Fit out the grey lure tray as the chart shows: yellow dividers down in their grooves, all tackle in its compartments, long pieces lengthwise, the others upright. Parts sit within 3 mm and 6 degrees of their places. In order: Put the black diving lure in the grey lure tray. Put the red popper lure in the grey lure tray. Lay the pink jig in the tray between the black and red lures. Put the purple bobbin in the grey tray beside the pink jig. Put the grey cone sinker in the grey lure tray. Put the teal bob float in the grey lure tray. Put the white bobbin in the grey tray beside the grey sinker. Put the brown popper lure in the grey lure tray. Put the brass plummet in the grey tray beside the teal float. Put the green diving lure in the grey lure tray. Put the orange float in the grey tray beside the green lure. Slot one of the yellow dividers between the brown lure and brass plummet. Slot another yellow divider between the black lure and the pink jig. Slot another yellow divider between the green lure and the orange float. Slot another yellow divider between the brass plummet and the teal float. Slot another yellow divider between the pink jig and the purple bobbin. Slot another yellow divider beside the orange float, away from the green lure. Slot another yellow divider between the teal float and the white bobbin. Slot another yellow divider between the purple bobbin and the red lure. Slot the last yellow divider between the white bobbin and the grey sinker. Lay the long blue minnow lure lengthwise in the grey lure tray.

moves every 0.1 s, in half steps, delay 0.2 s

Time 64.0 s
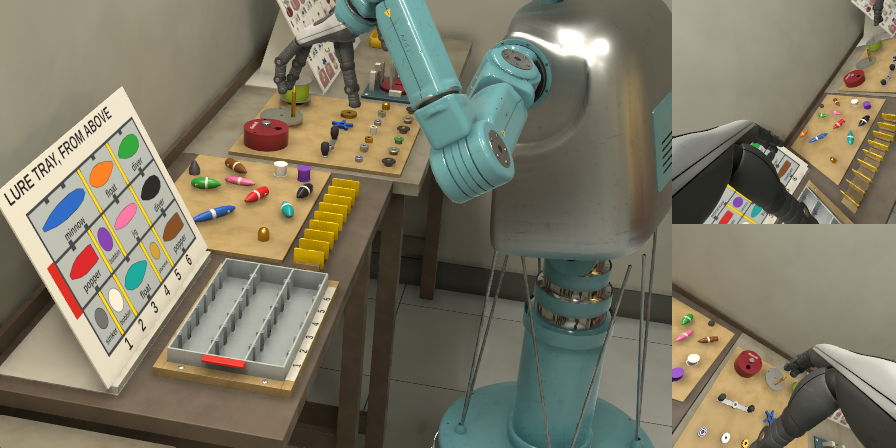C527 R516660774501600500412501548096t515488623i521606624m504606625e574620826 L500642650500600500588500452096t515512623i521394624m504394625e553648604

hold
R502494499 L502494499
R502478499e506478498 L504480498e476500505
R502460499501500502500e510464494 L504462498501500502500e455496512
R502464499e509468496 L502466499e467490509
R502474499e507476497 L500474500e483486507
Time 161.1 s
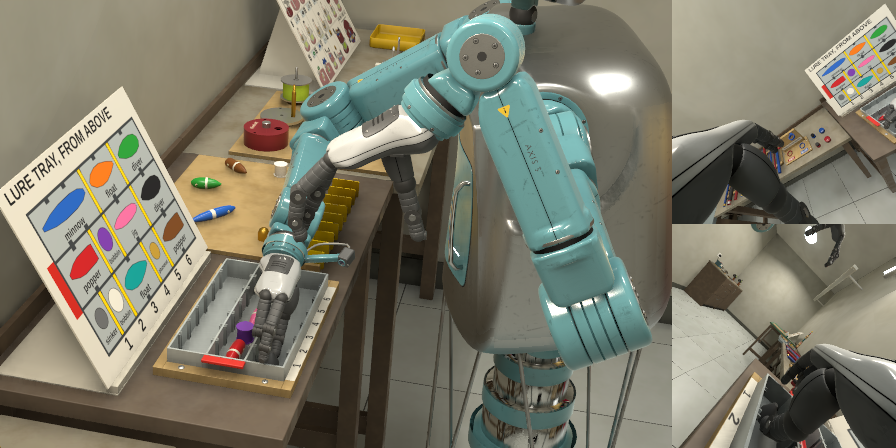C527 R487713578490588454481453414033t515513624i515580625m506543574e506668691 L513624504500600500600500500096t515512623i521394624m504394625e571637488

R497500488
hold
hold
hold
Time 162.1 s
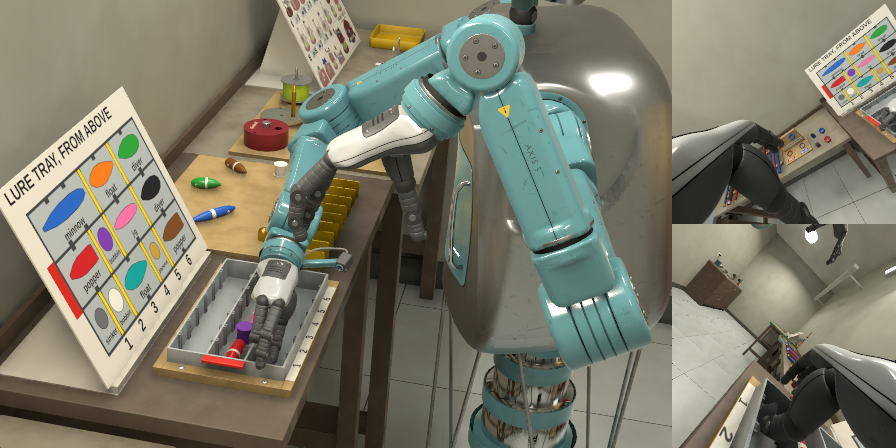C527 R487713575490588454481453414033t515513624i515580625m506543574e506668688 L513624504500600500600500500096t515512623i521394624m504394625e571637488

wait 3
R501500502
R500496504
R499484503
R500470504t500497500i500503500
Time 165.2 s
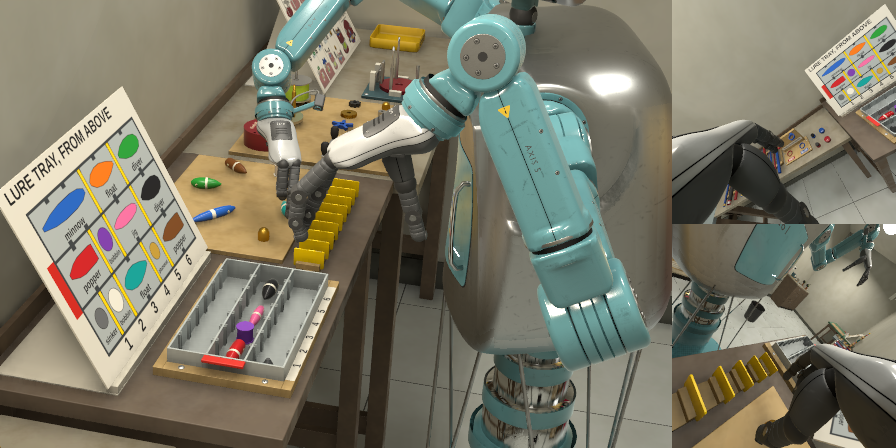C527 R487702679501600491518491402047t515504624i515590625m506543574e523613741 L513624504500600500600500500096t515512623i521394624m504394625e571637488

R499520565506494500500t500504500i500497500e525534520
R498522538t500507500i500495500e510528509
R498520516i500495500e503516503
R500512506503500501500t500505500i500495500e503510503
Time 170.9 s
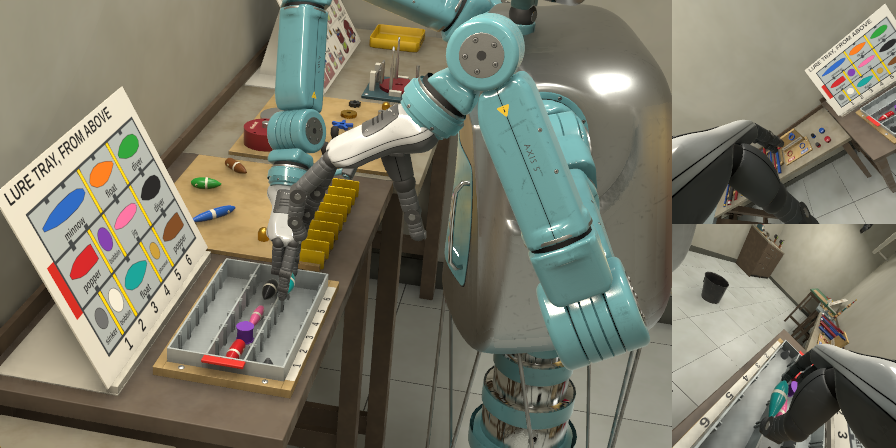C527 R491704612500600498483498401036t515512624i515583626m506544564e499597680 L513624504500600500600500500096t515512623i521394624m504394625e571637488

R502512462498504501500e502514467
R503512481
R501508493
hold
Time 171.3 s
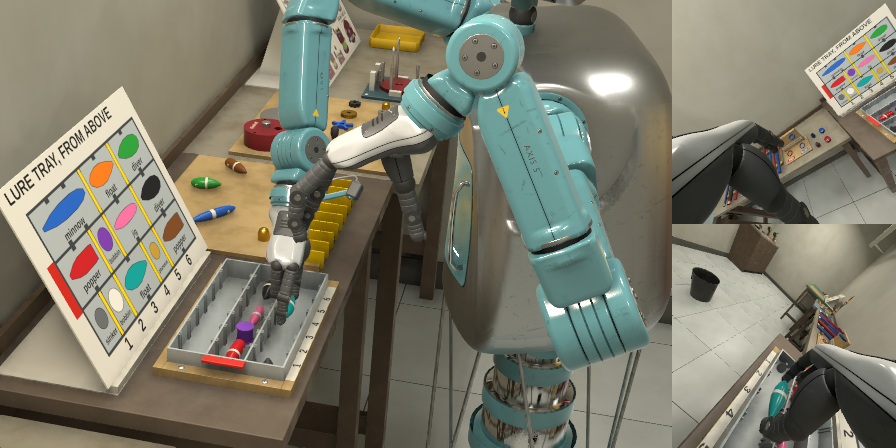C527 R492706600499600498479498402036t515512624i515583626m506544564e501599666 L513624504500600500600500500096t515512623i521394624m504394625e571637488

hold
hold
hold
R498512501
R496524502500498500500
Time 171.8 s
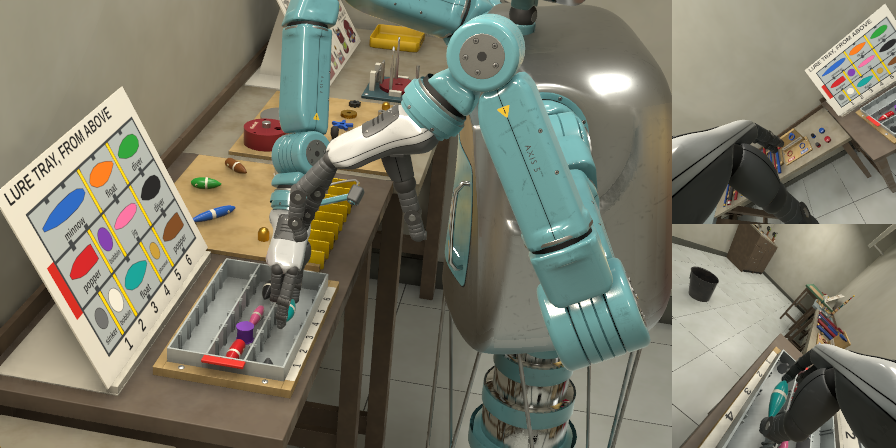C527 R492707600499600498479498402036t515512624i515583626m506544564e500600665 L513624504500600500600500500096t515512623i521394624m504394625e571637488

R496536502e486538508
R496540502e485544506
R500534500e489536505
R500522500e493526503
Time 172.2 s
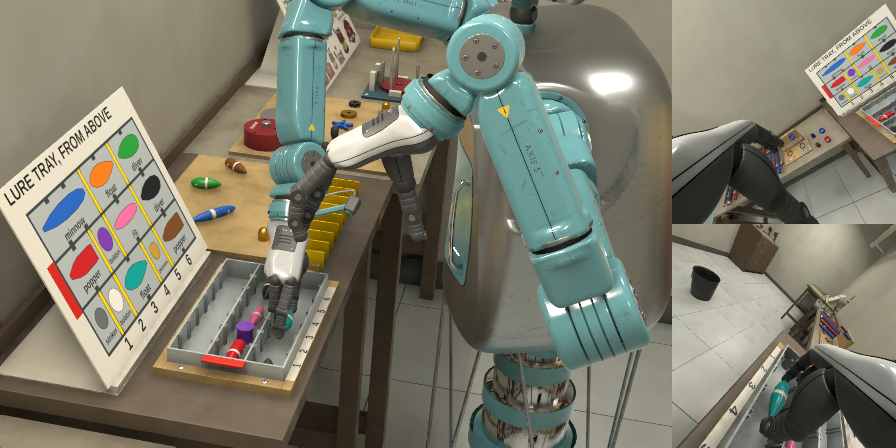C527 R492712600499600498480498402036t515512624i515583626m506544564e499605666 L513624504500600500600500500096t515512623i521394624m504394625e571637488

R500510500
hold
hold
hold
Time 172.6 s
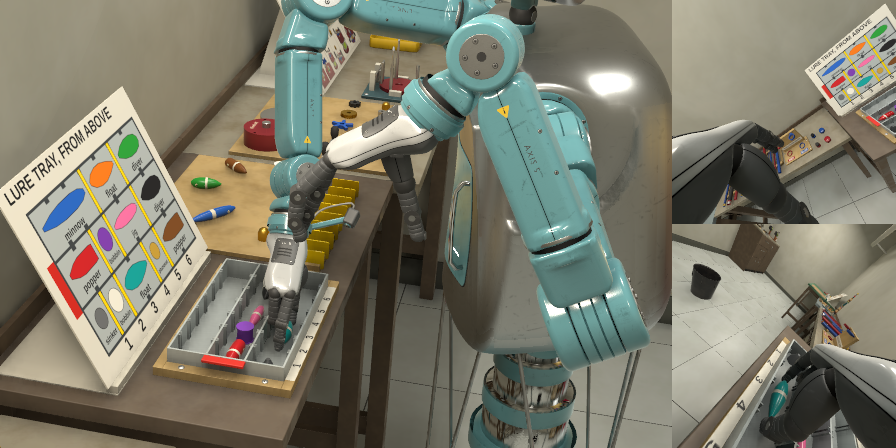C527 R492717600499600498480498402036t515512624i515583626m506544564e497611667 L513624504500600500600500500096t515512623i521394624m504394625e571637488

Rt500505500i501494500
Rt500502500i500498500
Rt500499500i500501500
Rt500499500
Rt500498500i500502500
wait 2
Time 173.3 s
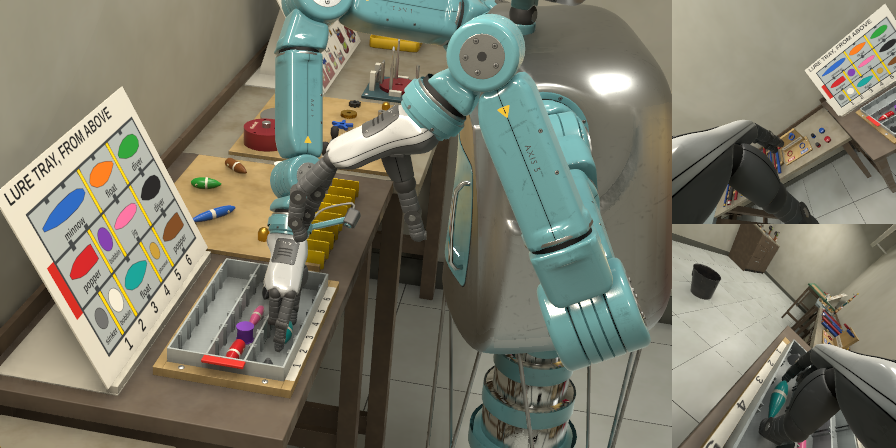C527 R492717600499600498480498402038t515511624i515584626m506544564e497611667 L513624504500600500600500500096t515512623i521394624m504394625e571637488

Rt500498500m500499503
Rm500500506
Rm500500506
Rm500500506
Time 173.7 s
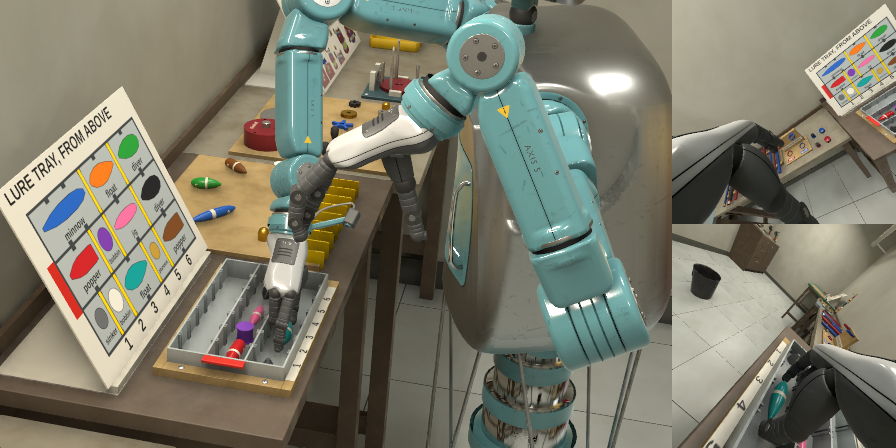C527 R492717600499600498480498402040t515509624i515585626m506544565e497611667 L513624504500600500600500500096t515512623i521394624m504394625e571637488

R500498500m500500504
R500486500m500500503
R499470503t500503500i500499499m500500502
R499454518t500509500i500494499e504464526
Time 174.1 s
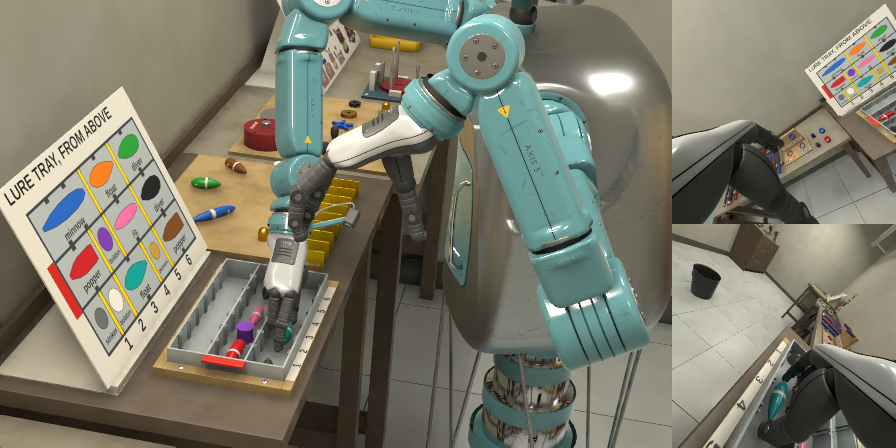C527 R492716600499600498480498402041t515508624i515585626m506544572e497611667 L513624504500600500600500500096t515512623i521394624m504394625e571637488

R498446538502498499500t500512500i500489500
R494458570502496499500t501500500i500498500
R491480594499494498500t501503500i501495500m500500498
R492494607499494498500t500499500i500498500m499500500
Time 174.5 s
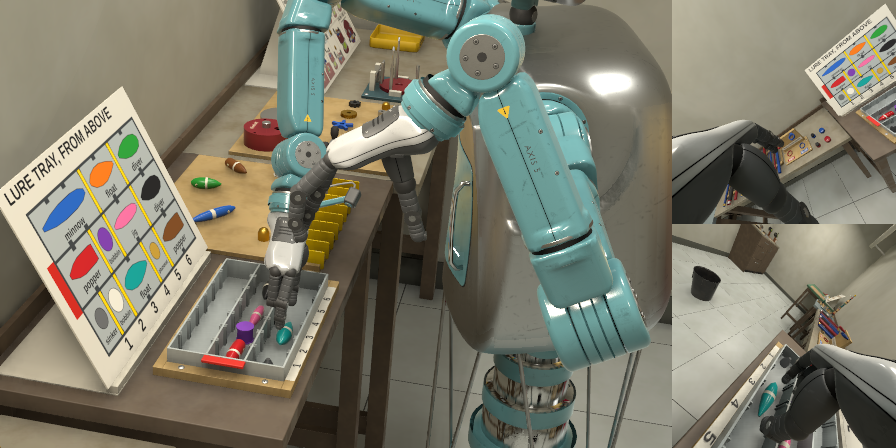C527 R491708604499600498480498402031t515515624i515579625m506544574e498603672 L513624504500600500600500500096t515512623i521394624m504394625e571637488

R493500604500492500500t500503500i500495500m500500501
R494500576500494500500t500504500i500496500m500500501
R497502546t500505500i500497500
R498500531502498499500t500502500i500498500
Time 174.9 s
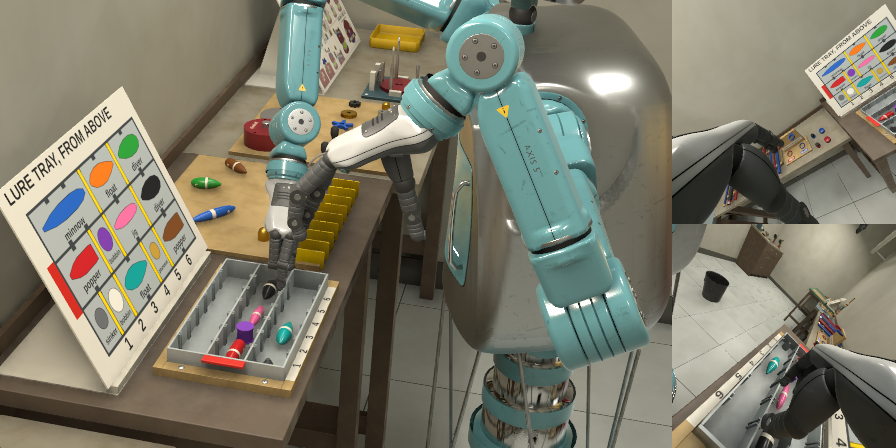C527 R490705625499600498485497401028t515516624i515575625m506543574e499601694 L513624504500600500600500500096t515512623i521394624m504394625e571637488

R497500529500496500500t500505499i500494499m500500498
R497500529t500501500i500499500m501500500
R497500529502498499500t500504499i500496499m500500499
R498500531502498499500t500499500i500502500m500500501e509500527
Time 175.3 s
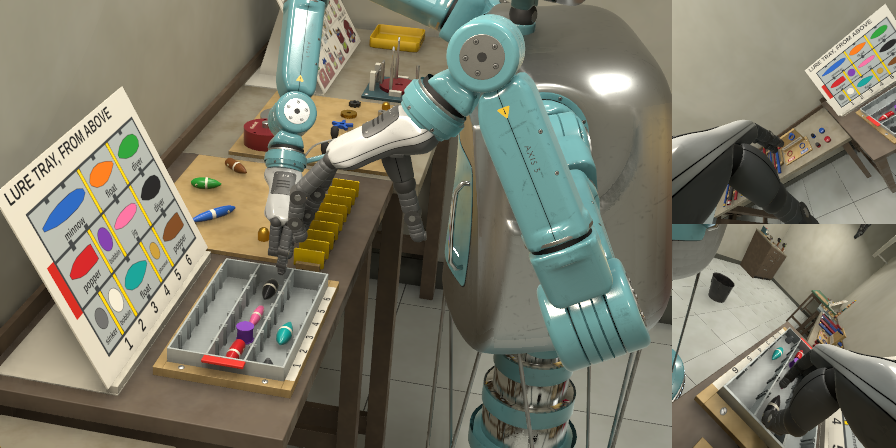C527 R489705633500600497487497401021t515521624i515571625m506544574e500603703 L513624503500600500600500500096t515512623i521394624m504394625e571637488

R496500554500496500500e519510557
R494500585500494500500e536526598
R493500604500492500500e561556633 Le500500500
R491502610500492500500e578576637
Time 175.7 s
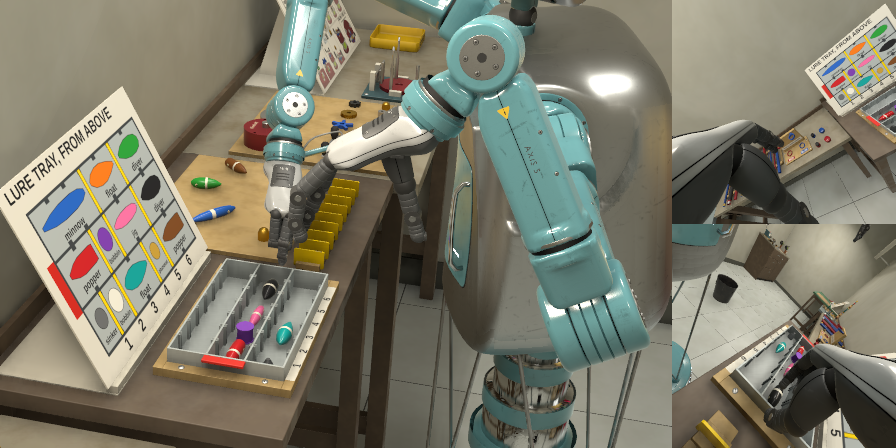C527 R489705639500600498489498401019t515523624i516570625m506543574e503604712 L513625503500600500600500500096t515512623i521394624m504394625e571637488

R490502612502492499500e586576616
R491500610502492499500e587566592
R491500610503492501500e579554567
R491502610500492500500
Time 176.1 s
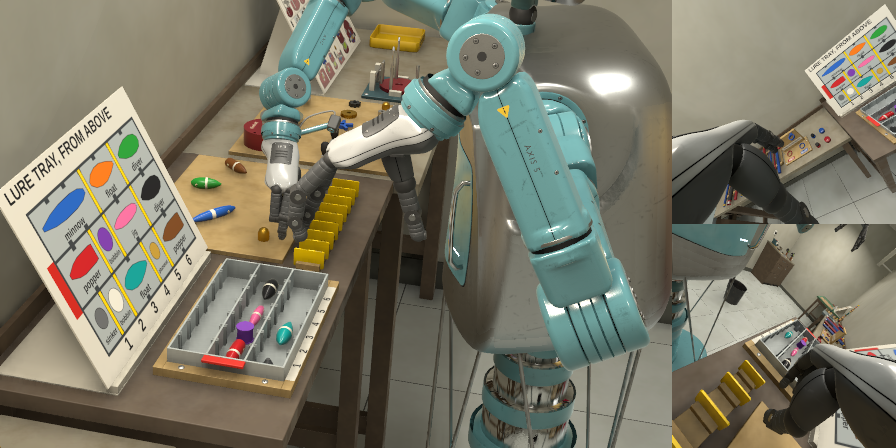C527 R487705664500600497495497400021t515521624i516572625m506543574e518617738 L513624504500600500600500500096t515512623i521394624m504394625e571637488

R491500610500492500500
R493500609500490500500
R491500610502490499500
R490502608502492499500
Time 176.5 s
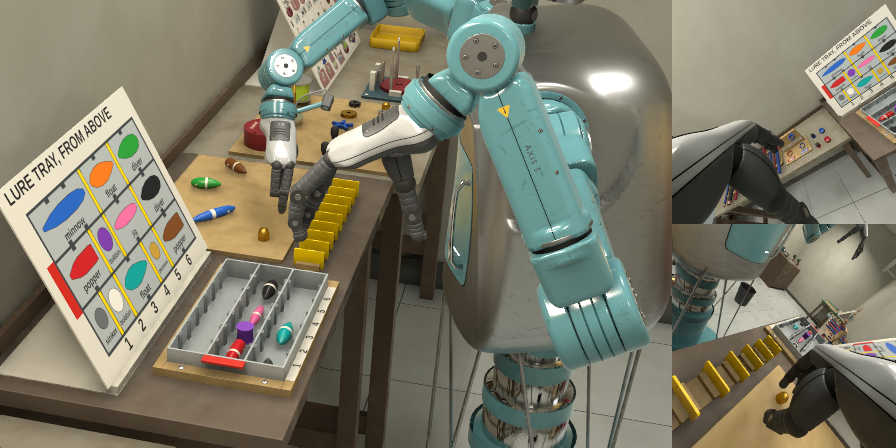C527 R486705687500600497501497400021t515521624i516572625m506543574e534626750 L513624504500600500600500500096t515512623i521394624m504394625e571637488

R492500607502492499500
R492500607502492499500
R490500608500492500500
R490502608502492499500
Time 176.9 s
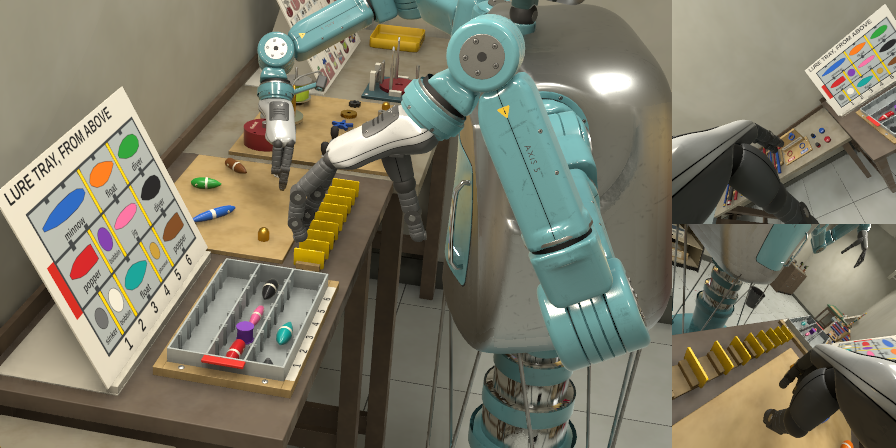C527 R484705711500600497507497400021t515521624i516572625m506543574e540628753 L513624504500600500600500500096t515512623i521394624m504394625e571637488

R491500594502494499500e482500492
R492500575502496499500
R493500552
R497502534
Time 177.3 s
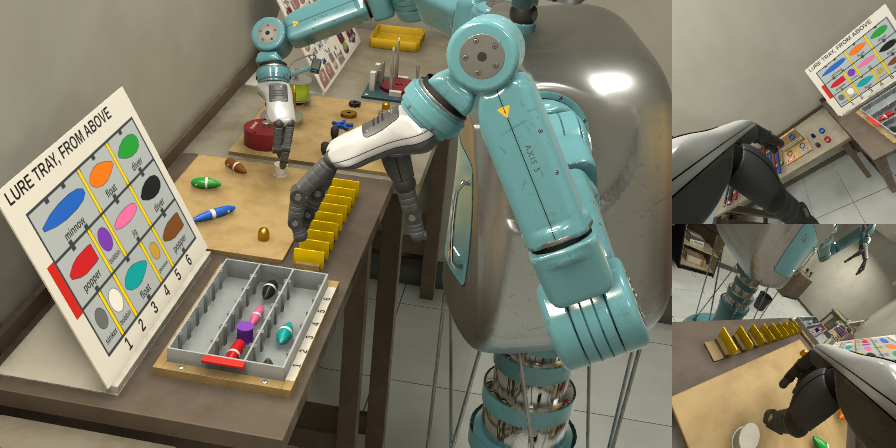C527 R483705733501600497512497401021t515521624i516572625m506543574e539629752 L513624504500600500600500500096t515512623i521394624m504394625e571637488

R498500516
hold
hold
hold
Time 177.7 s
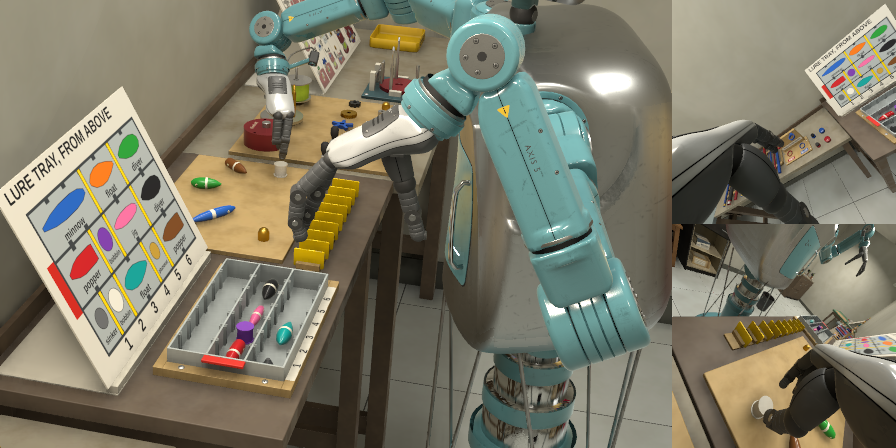C527 R482705741500600497513497401021t515521624i516572625m506543574e536629751 L513624504500600500600500500096t515512623i521394624m504394625e571637488

hold
R501510502
R500522504
R499532503
R501534502498500501500t500502501i500499501
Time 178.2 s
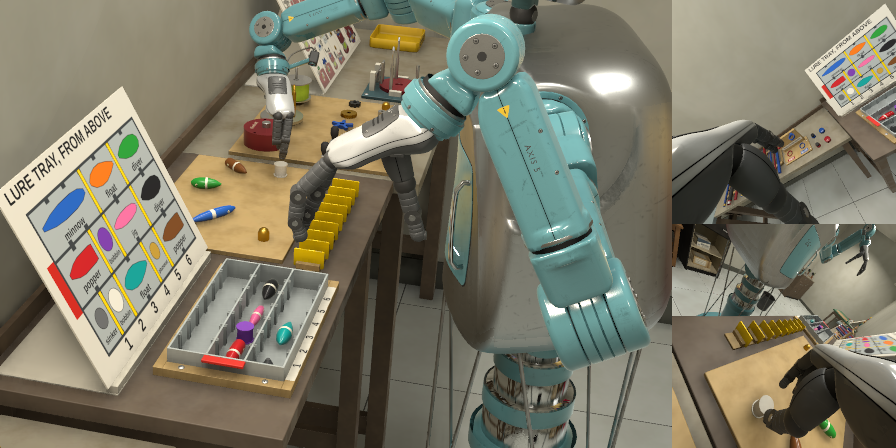C527 R482706741501600498513498401021t515521624i516572625m506543574e536630751 L513624504500600500600500500096t515512623i521394624m504394625e571637488

R500530500t500502500i500499500
R500522500t500507499i500494499m500500498
R500512500t500502500i500499500m500500501
Rt500504500i500496500m500500499
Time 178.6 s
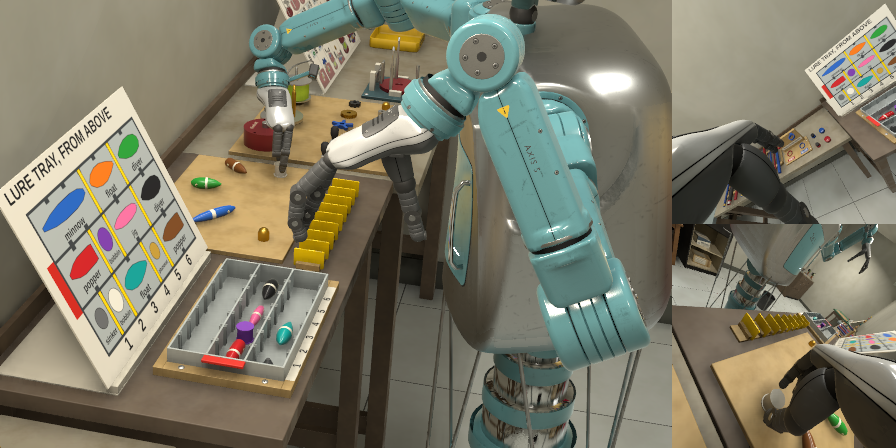C527 R482712742500600497513497401020t515523624i516571625m506543574e534633750 L513624504500600500600500500096t515512623i521394624m504394625e571637488

Rt500497501i500502501m500500501
Rt500501500i500499500
Rt500504500i500496500
hold
Rt500504500i500496500
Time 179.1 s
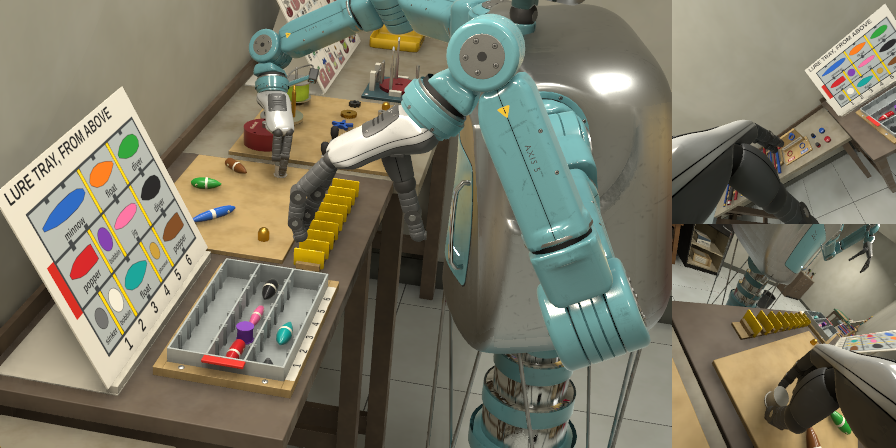C527 R482714742500600497513497401015t515525624i516569625m506543574e533634749 L513624504500600500600500500096t515512623i521394624m504394625e571637488

Rt500504500i500496500
Rt500501500i500499500
Rt500504499i500495499m500500499
Rt500508497i501491497m500500497
Rt500509497i501490497
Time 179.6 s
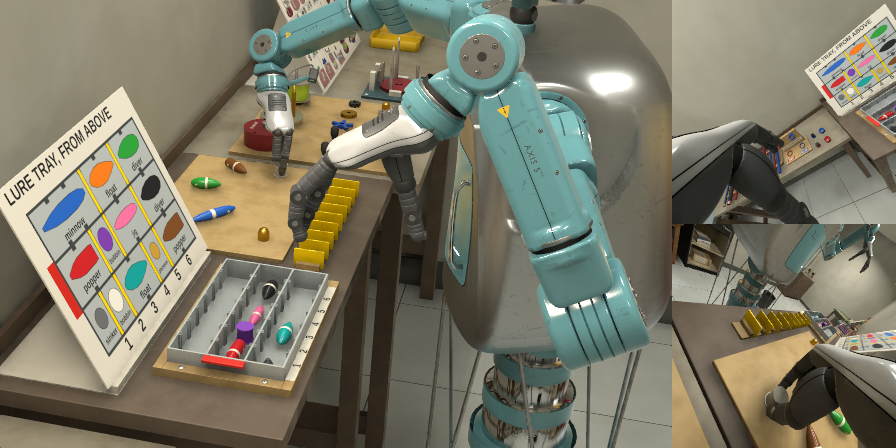C527 R482714742500600497513497401009t515530625i516565626m506543574e533634749 L513624504500600500600500500096t515512623i521394624m504394625e571637488

Rt501510497i502490497m500500497
Rm500500497
Rm500500497
Rm500500497
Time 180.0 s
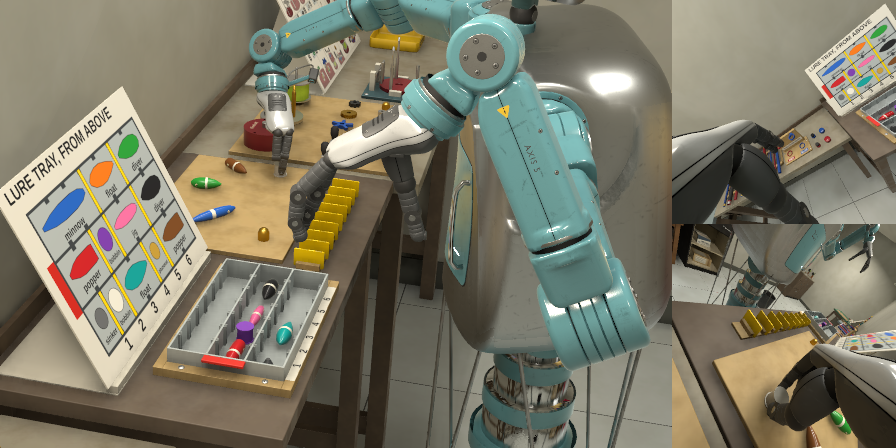C527 R482714742500600497513497401007t515530624i516563625m507543571e533634749 L513624504500600500600500500096t515512623i521394624m504394625e571637488

R500498500
R500488500m500500497
R501472497
R500454485m500500497
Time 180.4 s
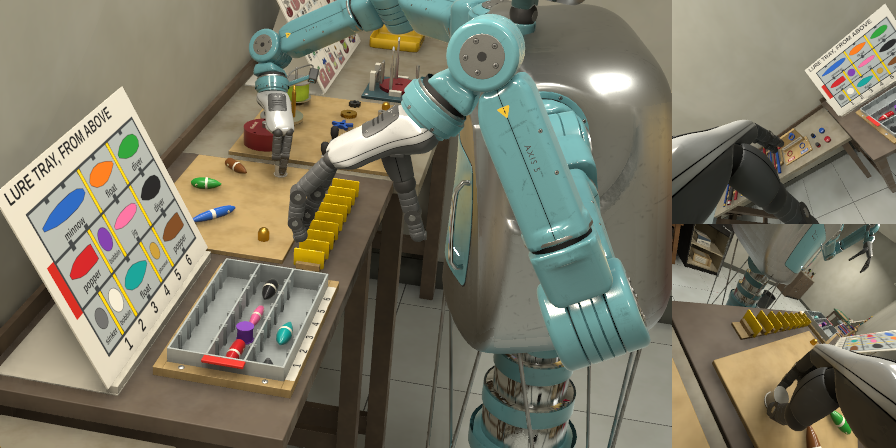C527 R482714742500600497513497401007t515531624i516563625m507543567e533634749 L513624504500600500600500500096t515512623i521394624m504394625e571637488

R502446467
R503458434
R504476403m500501499
R505490390e508486503
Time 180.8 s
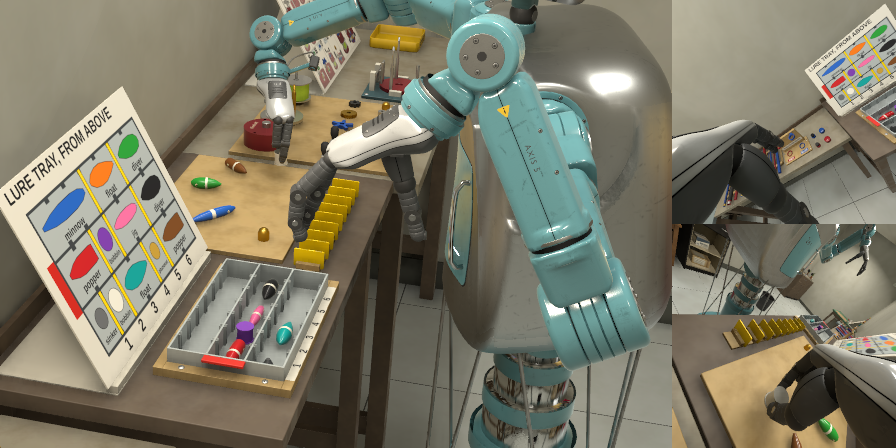C527 R482705738500600497513497401007t515531624i516563625m507544564e537630752 L513624504500600500600500500096t515512623i521394624m504394625e571637488

R506496387e495486498
R506500387
R506500387
R506500387
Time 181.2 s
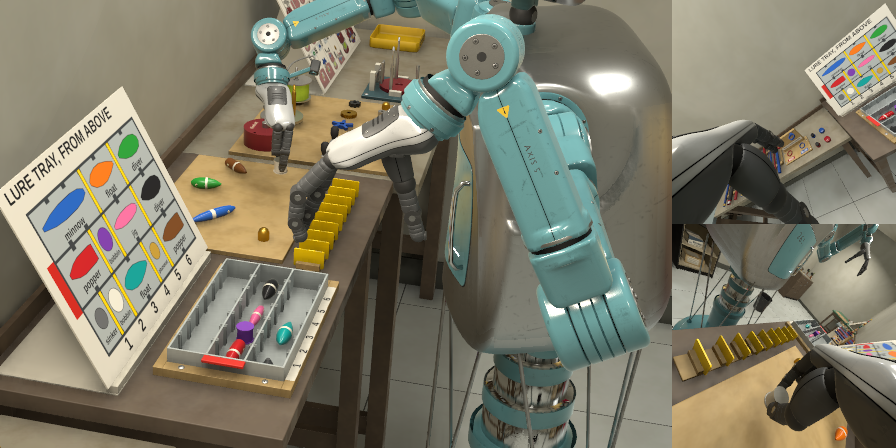C527 R483702717500600497513497401008t515531624i516563625m507544563e539627753 L513624504500600500600500500096t515512623i521394624m504394625e571637488

R503500386
R504500388
R506500387e448488467
R506500387
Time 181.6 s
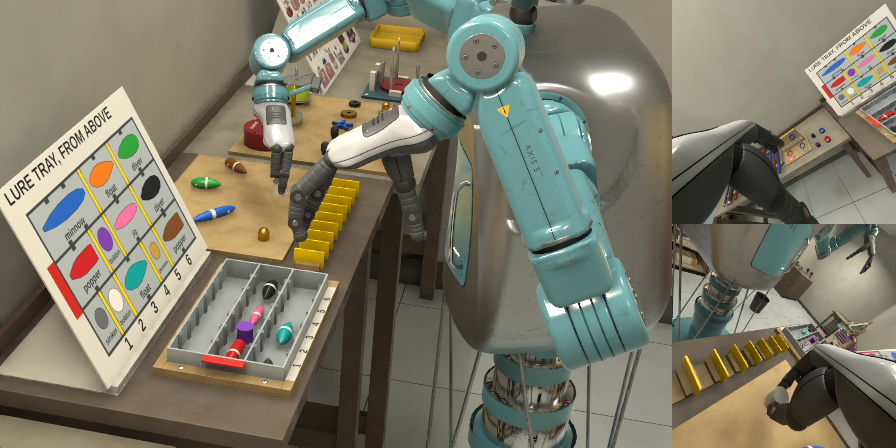C527 R484702693501600497513497401008t515531624i516563625m507544563e533626749 L513624504500600500600500500096t515512623i521394624m504394625e571637488

R504500388t502510498
R504500388
R506500387
R506500387
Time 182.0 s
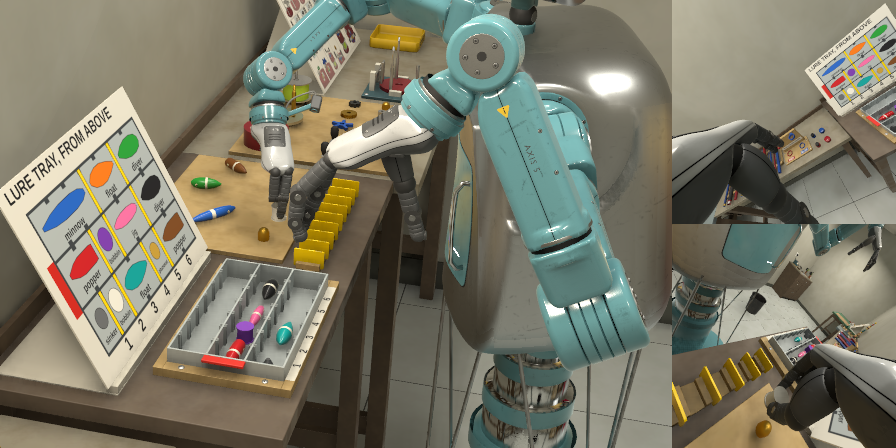C527 R485702669501600498513497401008t515531624i516563625m507544563e520623741 L513624504500600500600500500096t515512623i521394624m504394625e571637488

R506500387
R504498388
R504498388
R504500388
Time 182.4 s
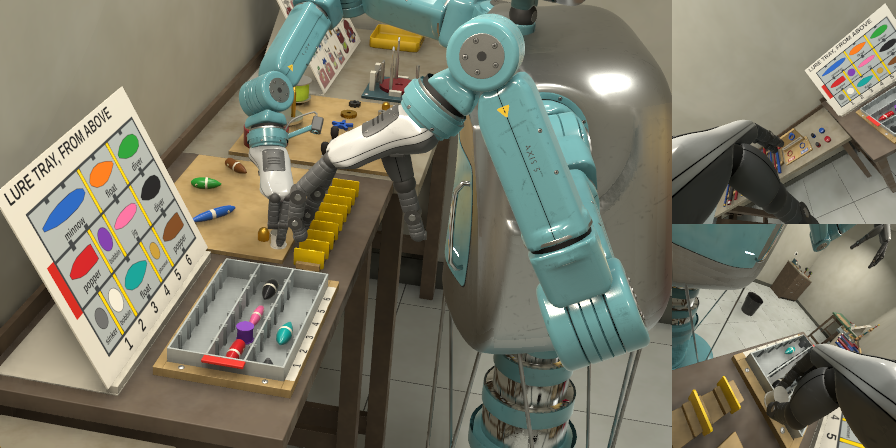C527 R486702645501600498513497401008t516531624i516563625m507544563e507621726 L513624504500600500600500500096t515512623i521394624m504394625e571637488

R504500388
R504500388
R505500390
R506500389
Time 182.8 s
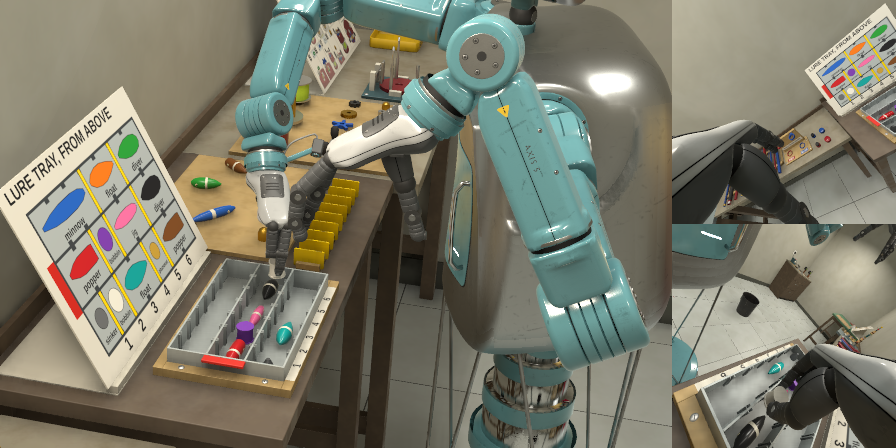C527 R487702621501600498513497401008t516531624i516563625m507544563e497618705 L513624504500600500600500500096t515512623i521394624m504394625e571637488

R505502392
R504506405
R502508426
R500512452e502526462
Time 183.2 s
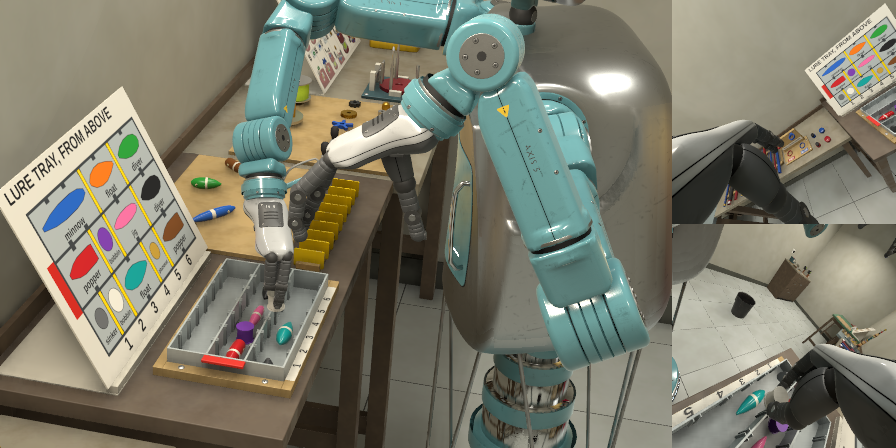C527 R488702597501600498513497401008t516531624i516563625m507544563e494618682 L513624504500600500600500500096t515512623i521394624m504394625e571637488

R500512474e501524480
R501508491e500512494
Re500504500
hold
